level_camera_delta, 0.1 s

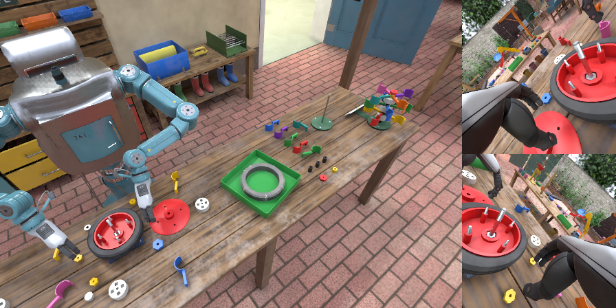R -591 824 364, 0 100 0, 79 0 -61, 47, tips 15 15 124, 24 77 126, 7 77 125. L -355 854 518, 1 100 0, -37 0 93, 60, tips 15 -9 125, 24 -83 125, 6 -84 125. Base. Camera 946, -3 72 69, 100 4 0

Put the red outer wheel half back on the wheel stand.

R484490493500481500496t500503500i500498500m500499500 L515507508500518501495t500497500i500502500m500503500 B500500500
